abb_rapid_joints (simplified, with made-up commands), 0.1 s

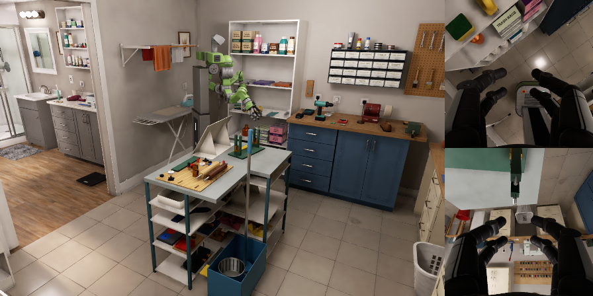R joints 94 -10 69 57 54 -98 -93, 139 -757 273, 35 -55 -75, 84 54 0, 38, tips 19 -27 147, 18 27 147, -18 27 146, -18 -28 147. L joints 1 -33 85 72 126 140 -145, 484 203 265, 26 0 -97, 0 -100 0, 38, tips 18 27 147, 18 -27 147, -18 -28 147, -18 27 147. Torso joints 817. Base. Camera -1029 -2851 896, 35 87 -35, 93 -37 1
T_ROB_R: MoveAbsJ [94.5,-10.2,68.8,57.4,53.7,-98.4,-93.1], v10, fine, tool0;
T_ROB_R: g_MoveTo 38.3;
T_ROB_R: Set_thumb [18.6,-27.1,146.7];
T_ROB_R: Set_index [18.4,27.2,147.0];
T_ROB_R: Set_middle [-18.4,27.0,146.2];
T_ROB_R: Set_ring [-18.4,-27.9,147.0];
T_ROB_L: MoveAbsJ [0.8,-33.3,85.4,72.1,125.9,140.3,-144.7], v10, fine, tool0;
T_ROB_L: g_MoveTo 38.2;
T_ROB_L: Set_thumb [18.4,27.1,146.6];
T_ROB_L: Set_index [18.4,-27.1,147.1];
T_ROB_L: Set_middle [-18.4,-27.8,147.2];
T_ROB_L: Set_ring [-18.4,27.2,146.9];
Set_torso [817.4];
Set_base [0.0,0.0,0.0];

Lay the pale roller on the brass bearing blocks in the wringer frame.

T_ROB_R: MoveAbsJ [94.2,-10.1,68.8,57.4,53.4,-98.3,-93.0], v30, fine, tool0;
T_ROB_R: g_MoveTo 37.8;
T_ROB_R: Set_index [18.4,27.3,146.9];
T_ROB_R: Set_middle [-18.4,27.3,146.2];
T_ROB_R: Set_ring [-18.4,-28.0,146.9];
T_ROB_L: MoveAbsJ [0.7,-32.8,85.1,71.7,126.0,140.1,-144.5], v400, fine, tool0;
T_ROB_L: g_MoveTo 37.8;
T_ROB_L: Set_thumb [18.4,27.0,146.6];
T_ROB_L: Set_index [18.4,-26.4,147.0];
T_ROB_L: Set_middle [-18.4,-27.9,147.1];
T_ROB_L: Set_ring [-18.4,27.3,146.8];
Set_base [-49.3,-14.4,4.1];
